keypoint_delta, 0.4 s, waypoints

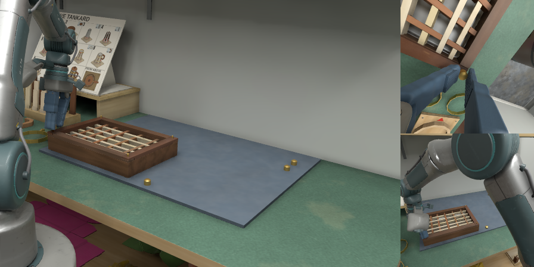R -414 417 1237, -8 97 -23, -31 -24 -92, 16. Base. Camera 506, 2 32 95, 100 -6 0

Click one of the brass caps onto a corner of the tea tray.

R500504500494496486504504516 B500500500
